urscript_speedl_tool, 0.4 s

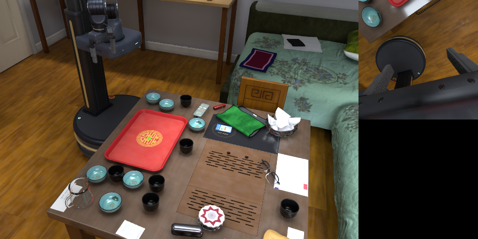R -344 624 1321, 0 100 0, -55 0 -84, 110. Base. Camera 930, 0 60 80, 100 -1 0

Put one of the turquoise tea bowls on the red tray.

speedl(in_tool([0.000, 0.001, 0.000, 0.00, 0.00, 0.00]), a=5)
rq_move(0)
set_base([0.046, -0.288, 0.092])
